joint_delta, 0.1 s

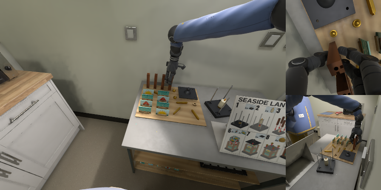R joints 113 5 -125 76 -63 29 -4, 891 51 94, 0 0 -100, -97 26 0, 9, tips 0 -18 176, 15 20 178, -15 8 177. Torso joints 590. Base. Camera 137 24 612, 70 23 -68, 32 -95 0

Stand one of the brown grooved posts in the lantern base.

R501500500501500500500491t500519492i500484494m500489494 B500500500
